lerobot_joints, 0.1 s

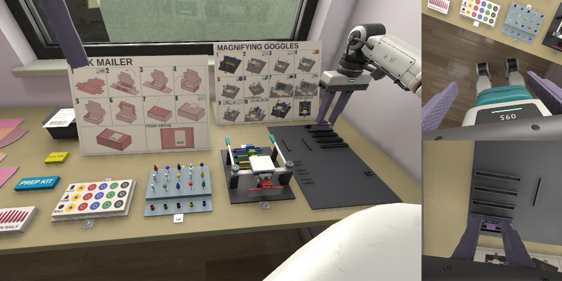R joints 79 82 -66 59 -99 101 4, 375 -685 53, 0 0 -100, 47 88 0, 37. L joints 156 11 -104 76 -27 107 -114, 304 27 386, 0 0 -100, 0 -100 0, 128. Torso joints 221. Base. Head -33 40. Camera 141 -47 416, 64 -42 -64, -55 -84 0
{"right_j1.pos": 79.1, "right_j2.pos": 81.8, "right_j3.pos": -65.6, "right_j4.pos": 58.8, "right_j5.pos": -98.7, "right_j6.pos": 100.7, "right_j7.pos": 4.0, "right_grip.pos": 29, "left_j1.pos": 155.8, "left_j2.pos": 11.0, "left_j3.pos": -104.0, "left_j4.pos": 75.6, "left_j5.pos": -27.4, "left_j6.pos": 106.8, "left_j7.pos": -113.9, "left_grip.pos": 100, "t1.pos": 221.3, "forward.pos": 0.0, "left.pos": 0.0, "turn_left.pos": 0.0, "pan.pos": -33.2, "tilt.pos": 40.1}

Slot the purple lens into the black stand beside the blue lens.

{"right_j1.pos": 77.8, "right_j2.pos": 82.1, "right_j3.pos": -66.0, "right_j4.pos": 59.2, "right_j5.pos": -97.6, "right_j6.pos": 99.1, "right_j7.pos": 4.2, "right_grip.pos": 29, "left_j1.pos": 155.8, "left_j2.pos": 11.0, "left_j3.pos": -104.1, "left_j4.pos": 75.6, "left_j5.pos": -27.4, "left_j6.pos": 106.8, "left_j7.pos": -113.9, "left_grip.pos": 100, "t1.pos": 221.4, "forward.pos": -0.1, "left.pos": 0.1, "turn_left.pos": 0.0, "pan.pos": -33.2, "tilt.pos": 40.0}
